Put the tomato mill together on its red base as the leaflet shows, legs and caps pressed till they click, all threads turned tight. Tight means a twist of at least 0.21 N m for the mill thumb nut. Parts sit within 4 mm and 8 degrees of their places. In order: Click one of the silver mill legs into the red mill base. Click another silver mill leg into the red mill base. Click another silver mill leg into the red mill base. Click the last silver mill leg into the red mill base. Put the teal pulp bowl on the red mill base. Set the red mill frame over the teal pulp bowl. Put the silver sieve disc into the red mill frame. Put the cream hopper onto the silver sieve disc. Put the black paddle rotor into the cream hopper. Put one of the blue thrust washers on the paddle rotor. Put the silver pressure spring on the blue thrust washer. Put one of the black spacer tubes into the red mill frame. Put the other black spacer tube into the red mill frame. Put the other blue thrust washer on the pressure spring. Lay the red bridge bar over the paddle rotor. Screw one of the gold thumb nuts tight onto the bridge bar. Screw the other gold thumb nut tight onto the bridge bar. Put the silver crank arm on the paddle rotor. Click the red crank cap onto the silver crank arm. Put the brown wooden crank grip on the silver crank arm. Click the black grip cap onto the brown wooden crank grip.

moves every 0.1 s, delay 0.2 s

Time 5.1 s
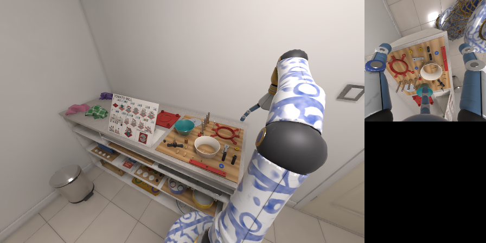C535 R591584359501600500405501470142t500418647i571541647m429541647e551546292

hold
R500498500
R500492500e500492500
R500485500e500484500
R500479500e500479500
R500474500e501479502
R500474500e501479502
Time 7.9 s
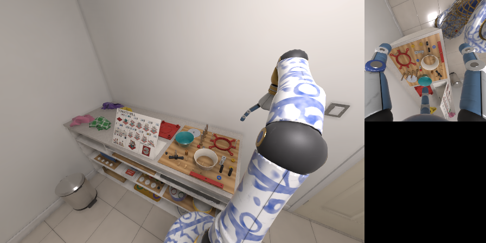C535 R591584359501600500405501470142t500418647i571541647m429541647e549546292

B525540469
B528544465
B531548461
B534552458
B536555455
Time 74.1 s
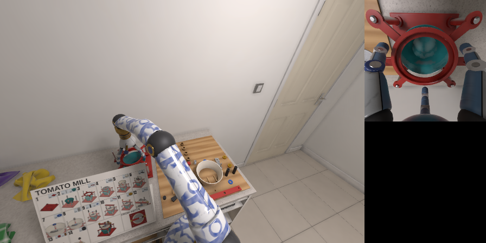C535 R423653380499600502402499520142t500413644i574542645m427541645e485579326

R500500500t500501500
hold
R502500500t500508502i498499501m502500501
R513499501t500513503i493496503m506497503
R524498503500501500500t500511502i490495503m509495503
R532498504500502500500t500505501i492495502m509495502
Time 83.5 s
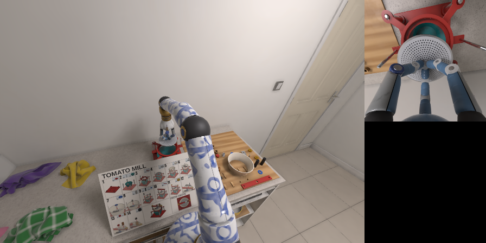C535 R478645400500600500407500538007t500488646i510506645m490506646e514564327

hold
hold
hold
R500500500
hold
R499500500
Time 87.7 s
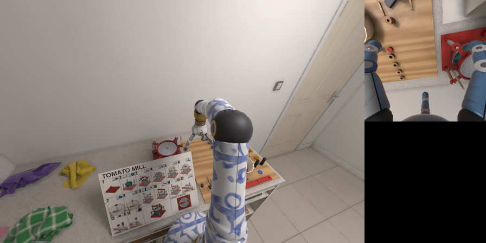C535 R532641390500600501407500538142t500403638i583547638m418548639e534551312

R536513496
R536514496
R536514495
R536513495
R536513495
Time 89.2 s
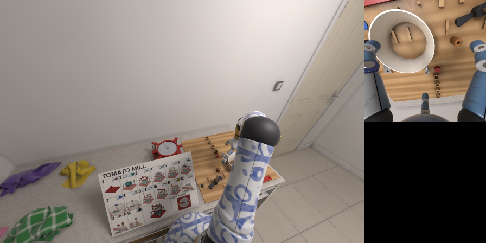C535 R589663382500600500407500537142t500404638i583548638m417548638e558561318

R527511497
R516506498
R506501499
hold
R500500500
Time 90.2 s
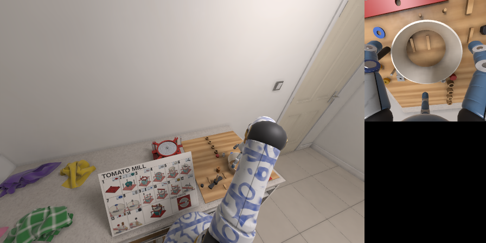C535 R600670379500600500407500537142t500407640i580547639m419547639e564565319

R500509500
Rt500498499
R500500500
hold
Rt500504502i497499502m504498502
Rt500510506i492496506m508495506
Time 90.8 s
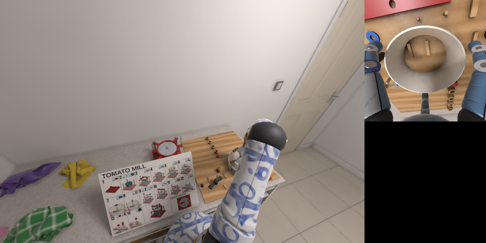C535 R600674378500600500407500537142t500406639i581547639m418547639e565566320

Rt500512507i489494507m511494507
Rt500507503i494496503m506497503
Rt500505501i489493504m511494504
Rt500519505i470483508m530483508
Rt500534507i452473506m548472506
Rt500535506i452473505m548472505
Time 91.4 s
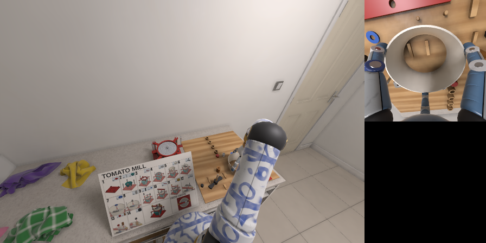C535 R600674378500600500407500537142t500416645i573542645m427542644e565566320

R500499500t500532506i455475505m545474505
R499494500t500528505i460477506m540476506
R497486500t500522505i468481507m533480507
R488478501t500514505i478488507m522487507
R476472503t500508503i487493505m513492505
R461468506t500505502i492496503m508495503
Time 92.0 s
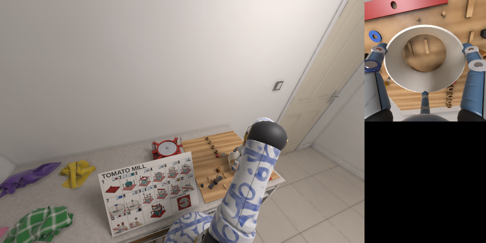C535 R598669378500600500407500537142t500415644i573541645m427542644e562563318

R450467508t500504501i496499502m505498502
R445467508t500506502i494498502m507497503
R443468508t500512504i485492505m516491506
R443468508499500501500t500523506i469482507m531481507
R443468509t500535507i454473506m546472506
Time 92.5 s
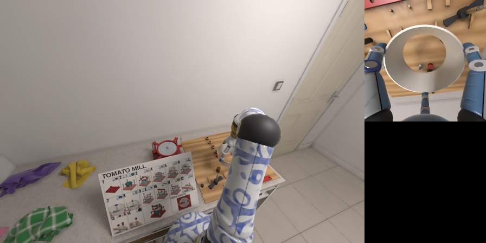C535 R572652382501600501407500538142t500415644i573542644m426542644e548554312

R443468509t500534507i456474506m545473506
R443469508t500527506i464479506m537478507
R443469508t500520505i474485506m527484507
R443469509t500512504i485491505m517490506
R443469509t500507503i491494504m511493505
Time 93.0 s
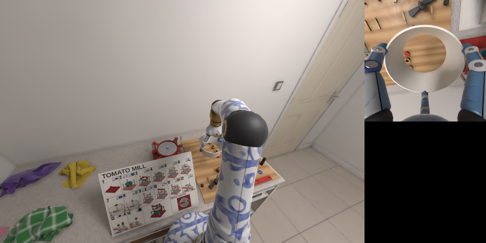C535 R542635387500600501407500538142t500416644i572542645m427541644e537549308

R443470509t500504502i495497503m506496503
R442476509t500503501i498499501m503497502
R440483510t500505502i496498502m505496502
R438491510t500515505i482489506m518488506
R438497510t500529507i464479507m536478507
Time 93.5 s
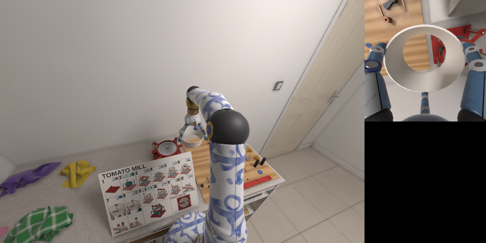C535 R510621392500600500408500538142t500414644i574542644m425542644e528551312

R444505509500500501500t500537506i454473505m547472505
R453512507t500529506i463478506m538477507
R463525506t500524506i470481507m532481508
R472535504t500518505i477485507m525484507
R484537502t499511504i487491505m516490506
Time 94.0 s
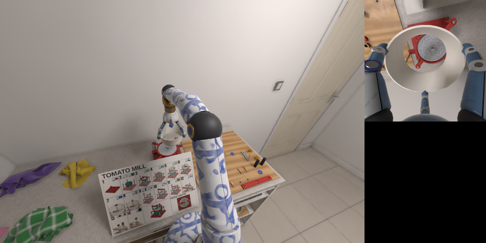C535 R483626396500600500408500538142t500416645i572542645m426541644e517559322

R494531501t499507503i492494504m510493505
R500518500500501500500t499504502i496496502m506495503
Rt499503501i499498501m503497502
Rt499511503i490493504m511492504
Rt499524506i472484507m528483507
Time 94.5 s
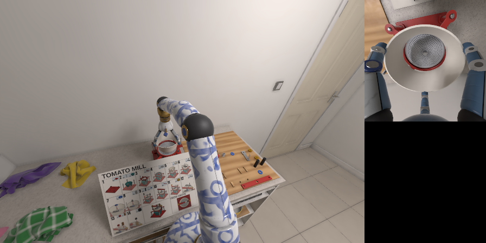C535 R478639397500600500408500539142t500414644i574542644m426541644e514562324

Rt500537507i454473506m546472506
R500500500t500533506i458476506m542475506
R500503499500499501500t500525506i469481507m532480507
R499509498501499502500t499519505i476485507m525484507
R499513498t499512504i486490506m515489506
R500512499501500501500t499508503i492494504m509493504
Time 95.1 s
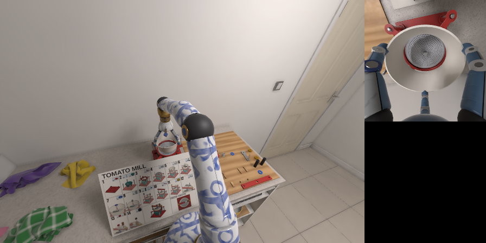C535 R478640397499600500408499538142t500416645i573541645m427541644e515562324

R500509500t499505502i495496503m505495503
R500506500t499507503m506495503
R500504499t499517505i481489506m519488506
Rt500531507i463478507m537477507
R501502500t500537506i455473505m546472505
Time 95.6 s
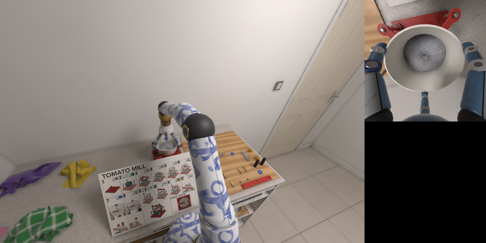C535 R478645396498600502407497538142t500415644i574542645m425541644e515562324

Rt500533506i459476506m542474506
Rt499527506i466479507m535478507
Rt500513504i483489506m518489506
R500501500t500501500i500499500m500499500
Rt500499500i501500500m499500500
Ri501500501m499500501
R500499500t500499501i501500501m499500501
R500496500t500499499i501500500m499500500
R500492500t500494496i504503496m496503496
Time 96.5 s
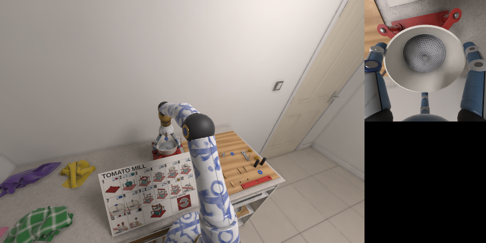C535 R478645396498600502407498538142t500414644i576543644m423543644e515562324

R500487500t500491493i506505494m494505494
R500484500t500494496i505504495m495504496
R500483500i503502498m498502498
R500487500t500500501
R500493500
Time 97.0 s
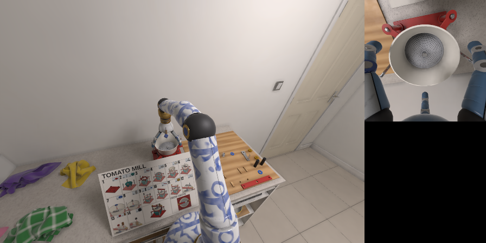C535 R478638396498600502408497538142t500406638i582547639m418547639e515561323

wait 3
Rt500501501i499499501m501500501
Rt500504503i496498503m503498503
Rt500508505i493496505m507496505
Rt500510506i491495506m509495506
Rt500508504i492496505m508496505
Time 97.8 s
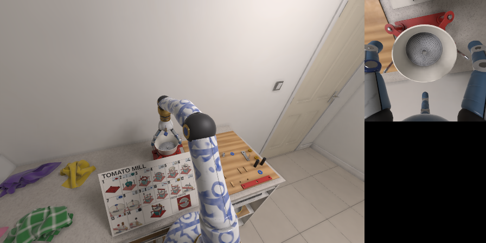C535 R478637396498600502408497538142t500408641i580546641m420546641e515560323

Ri495497503
Rt500502501
hold
hold
R512497497t500505500i495497500m505497500
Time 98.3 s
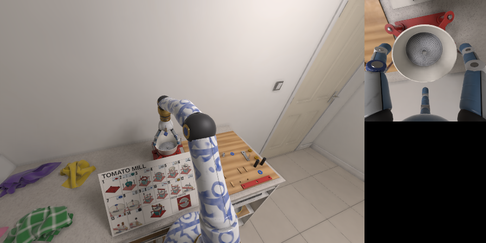C535 R478637396498600502408497538142t500418647i571541647m429541646e515560323

R523494494t500511500i490494500m510494500
R531491492500501499500t500511500i490494500m510494500
R531491492t500509500i491495500m510494500
R532492492500502500500t500506500i491495500m510494500
R532493491500502500500t500505500i491495500m510494500
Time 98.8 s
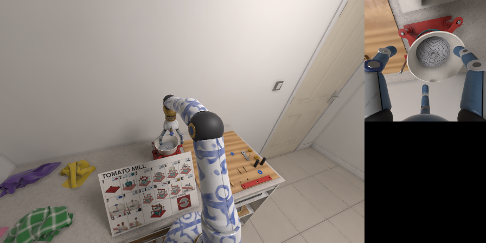C535 R489634393498600502408498539121t500431647i559534647m441534647e521556318

R532495490499502499500t500505500i491495500m510494500
R532498489t500507500i491495500m510494500
R531503489499502499500t500508500i491494500m510494500
R531508488t500508500i490494500m510494498
R529512487500502500500t500508499i490494496m510494493
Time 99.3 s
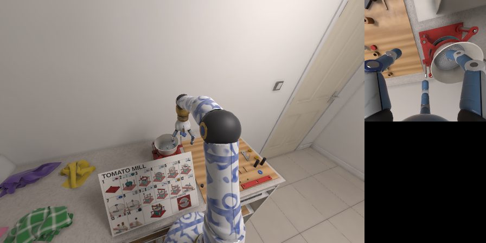C535 R507632388499600501409498542092t500441647i546526647m457525647e527550310

R528513487500503500500t500509500i490494492m510494490
R527514486t500509500i490494488m511494489
R527515485499502499500t500510496i490494489m510494492
R526515484499502499500t500511491i490495494m509495496
R526514483499502499500t500512488i491495498m508495499
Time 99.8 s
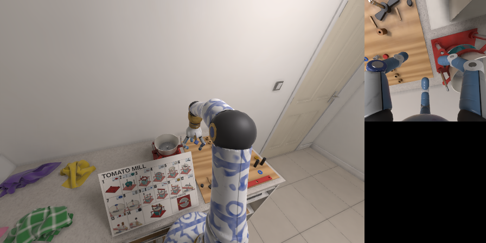C535 R522639381499600501411498545056t500455646i529516635m474515634e531547304

R525514482500502499500t500512490i495497499
R524515482500502499500t500510494i495497499m505497499
R524515481499502500500t500507498i496497500m503499500
R523514481499502500500t500505500m502499500
R523514480500502499500t500504500i498499500
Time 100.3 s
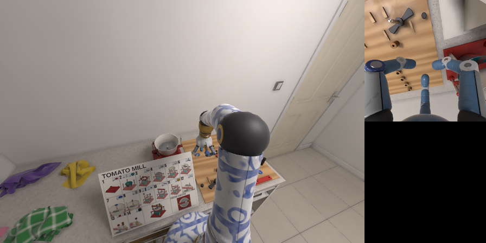C535 R535648371499600501413499549030t500473633i519511633m483510633e534545299

R522515479500502499500t500506500
R522515478t500503499i497499499m502498499
R522515478499502499500t500505497i493496495m507496495
R521515478t500501499i499499499m501500499
R520515479500501500500t500501501i502501501m497502501
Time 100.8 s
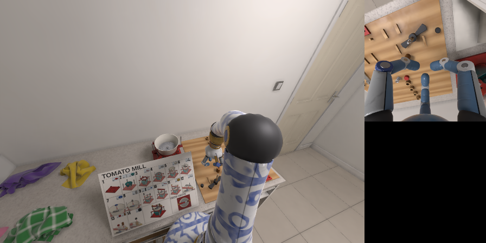C535 R547656360500600500414500551019t500480632i515508631m486508631e536544295

R518514480500501500500
R516513482t500500501
R510508490m499500501
hold
R500500500
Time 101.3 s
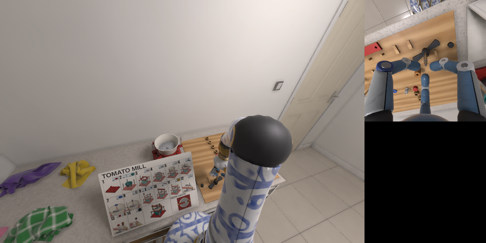C535 R556663351500600500415500553022t500481632i516509632m483510632e538544294

hold
R499501500
R498508502500501500500
R496517504500502500500
R497523503
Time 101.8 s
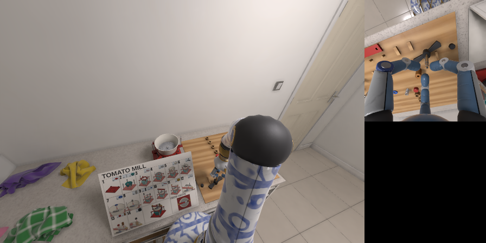C535 R555664351500600500415500553022t500481633i516509632m483510633e538544295

R498523501
R500519500
R500513500
R500507500
hold
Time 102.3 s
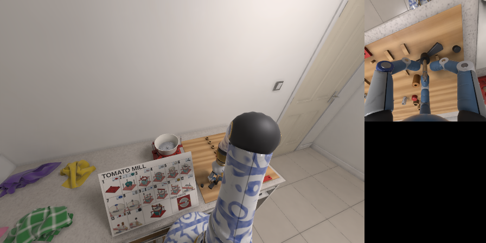C535 R555675352500600500416500554022t500481633i516509632m483510633e541548303

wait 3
Rt500503500i498499500m503499500
Rt500505500i496498500m505498500
Rt500505500m505498500
Rt500504500i496498500m505497500
Rt500504500i496498500m504497500
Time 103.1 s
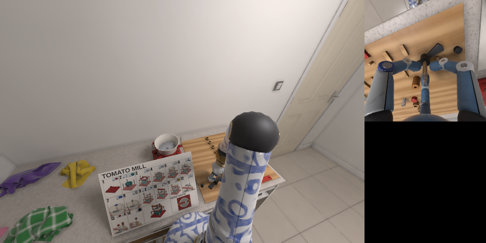C535 R554675352500600500416500554016t500484633i514508632m486508633e541548304

Rt500504500i496498500m505497500
Rt500504500i496498500m505497499
Rt500499500i496498500m500500499
Rt500507495i491495493m510494492
Rt500514489i483490484m518489483
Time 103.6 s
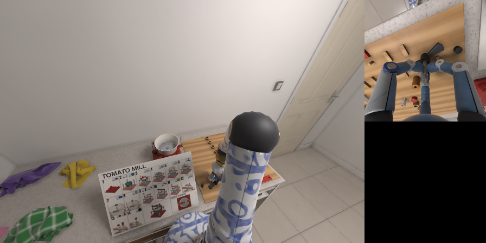C535 R555675352500600500416500554006t500488633i510506633m490506634e541548303

R500499500i484490484m519489483
R500494500
R498487501
R490477506500501500500
R481469511500502500500
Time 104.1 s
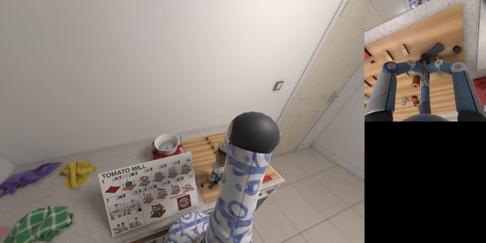C535 R554673352500600500416500554004t500490632i508505632m491505632e540547301

R469464518500504500500t500514489i483490483m519489482
R461462523500505500500t500516488i481489481m521487480
R457462526499506500500t500517486i479488478m523486477
R456463526499507501500t500518485i478487476m524486475
R455463527500508501500
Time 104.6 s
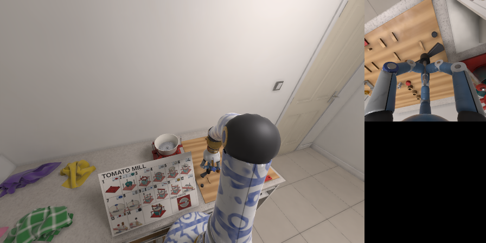C535 R538654362501600500420501560004t500490632i508505632m491505632e533544295

R454464527500509501500
R453465528500509501500
R453468528500510501500
R452472529500510501500
R450477530500510501500
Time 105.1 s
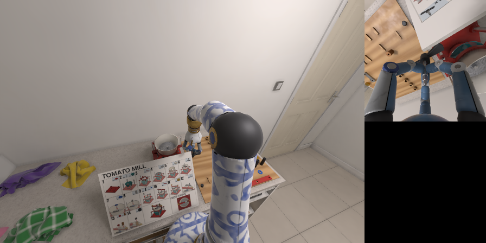C535 R513635376501600500431500573004t500490632i508505632m491505632e527546300

R449487531500509501500
R448497531500508501500
R453508528500507501500
R462517524500505501500
R474523516501503501500
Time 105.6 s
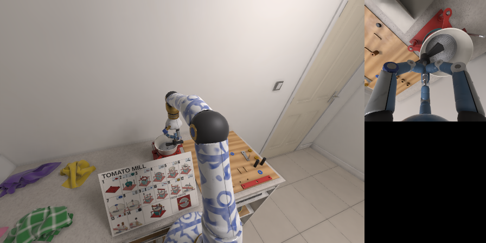C535 R487629391500600499444501583004t500490632i509505632m491505632e517555317

R484524510501502500500
R493516505
hold
Rt500517486i479488478m522486478
Rt500513490i483490484m518489484
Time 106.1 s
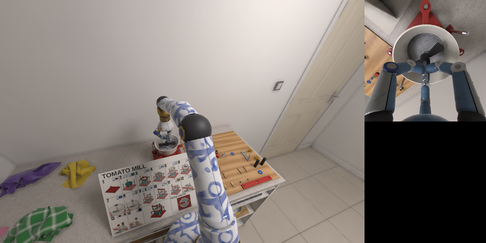C535 R479638396501600500446501584004t500490632i509505632m491505632e512562323

R500501500
R499507500502500500500
R498513499m517489484
R499513499502500500500t500514489i482490483m518488483
R500510500t500513490i483490484m518489484
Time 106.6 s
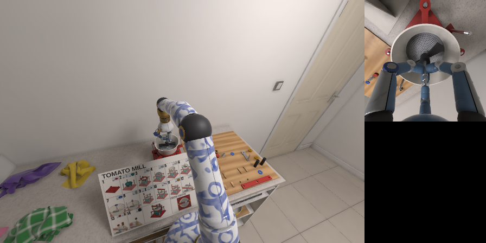C535 R478641396501600502446499584004t500490632i508505632m491505632e512561323

Rt500514489i482490483m518488483
R500501500t500513490i484490484m517489484
hold
hold
R500503500
R500507499499500500500
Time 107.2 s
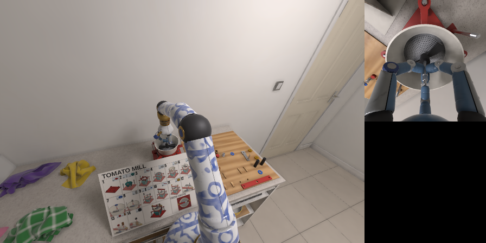C535 R478644396501600503446498584004t500490632i508505632m491505632e512561323

R500507499
R501505500
R501503500
R500501500
Rt500514489i482490482m518488483
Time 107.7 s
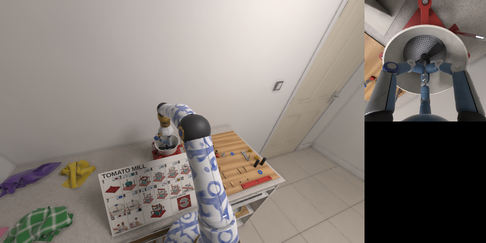C535 R478647396501600502446499584004t500490632i509505632m491505632e512562324

Rt500516488i480489480m520487481
Rt500513490i484490484m517489485
R500500500t500505497i494496496m506496496
R500499500t500499500i501500500m500500501
Rt500498500i501501500m499501500
R500499500t500498500i502501500m498501500
R500494500t500498499m498501499
R500487500t500495499i505503499m495503499
R500477500t500489500i509505500m490506499
R502470501t500486502i513507500m488507500
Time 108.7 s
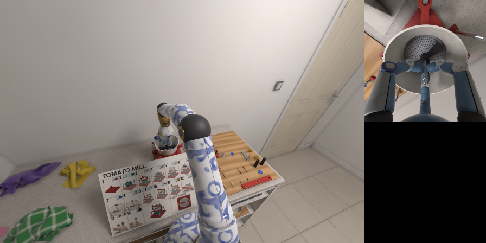C535 R478645396501600502446499584010t500486632i511506632m489507633e512561323

R509473501500499499500i510506501
R518481502t500496500
R534491504499498500500t500499499
R549498506499496500500
R559504506500495500500
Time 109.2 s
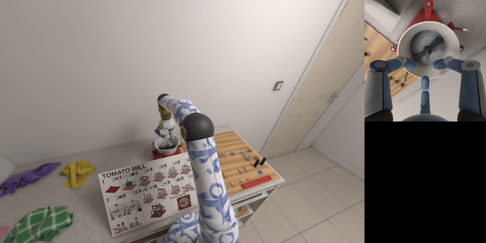C535 R483633397501600502445499584039t500472633i524514632m476514632e516559321

R562508506500494500500
R562515506500493500500
R560521507500493500500
R559525506500493499500
R558527506500493499500
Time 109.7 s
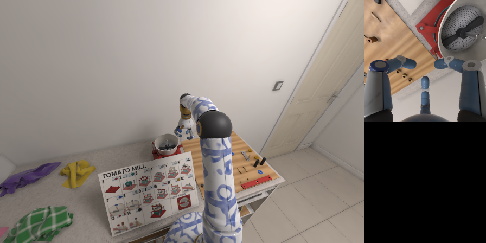C535 R515638400500600501437499577040t500472632i524514633m476514632e529557321

R557529506500493500500e527510511
R558530506500493500500e529513512
R558529506500493500500
R557529506500493500500
R557529506501493500500
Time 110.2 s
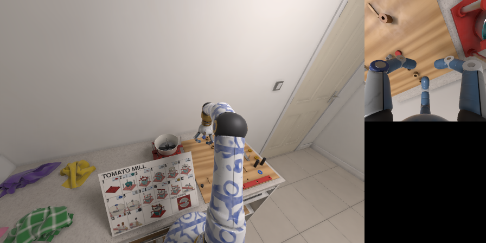C535 R546653403500600500427500568040t500472632i524514633m476514632e543564327

R558529506501494499500
R558529506501494499500
R557529506501494500500
R556529506501495500500
R553528506501496499500
